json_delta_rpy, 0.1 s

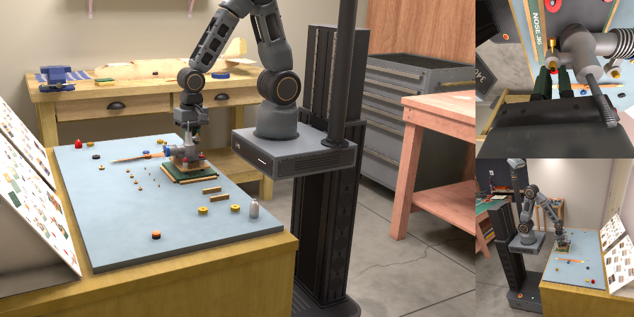R 364 -7 105, 1 0 -100, 99 17 1, 14. Base. Camera 852 1285 550, -42 -84 -34, -90 44 2

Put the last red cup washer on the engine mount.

{"arm": {"position": {"x": 0.1, "y": 0.0, "z": -3.3}, "grip": 0.00}}
